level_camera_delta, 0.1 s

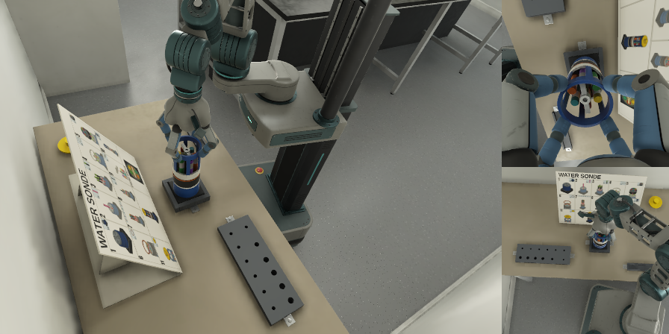R -67 605 562, 0 100 0, -92 0 38, 69, tips 0 -44 156, 44 0 157, 0 44 157, -44 0 157. Camera 819, 13 76 64, 99 -16 0

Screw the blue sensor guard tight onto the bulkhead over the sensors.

R500501500499552499485t500522493i467500487m500467487r533500488
